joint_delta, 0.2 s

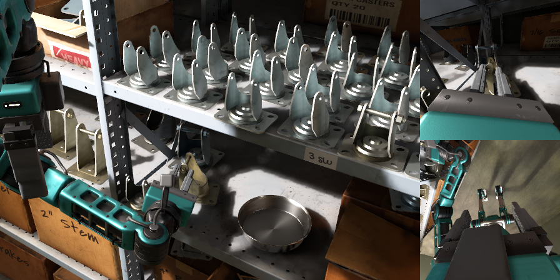R joints 120 22 -85 102 -59 99 -96, 345 -33 348, 0 0 -100, 0 -100 0, 94. L joints 43 8 -61 60 -47 -108 -98, 573 247 80, 43 90 0, 86 -41 -30, 22. Torso joints 134. Camera 450 -533 684, 19 82 -55, 97 -23 1

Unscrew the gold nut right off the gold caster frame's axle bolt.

R499500500501499499500500 L528511443494558481228500
